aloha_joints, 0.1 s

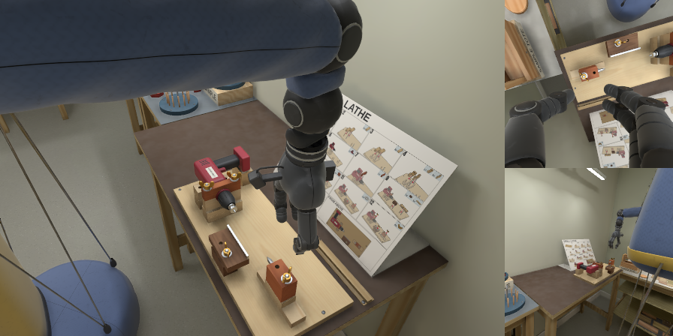R joints 93 90 -102 97 -79 2 29, 540 -772 260, 4 7 -100, 38 92 8, 49, tips 0 -36 177, 15 35 178, -15 35 178. Torso joints 939. Base. Camera 244 -1098 749, 41 66 -63, 85 -53 0
[1.628, 1.579, -1.780, 1.697, -1.375, 0.036, 0.510, 0.32, 0.000, -0.036, 0.177, 0.015, 0.035, 0.178, -0.015, 0.035, 0.178, 0.939, 0.000, 0.000, 0.000]

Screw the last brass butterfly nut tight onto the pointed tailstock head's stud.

done
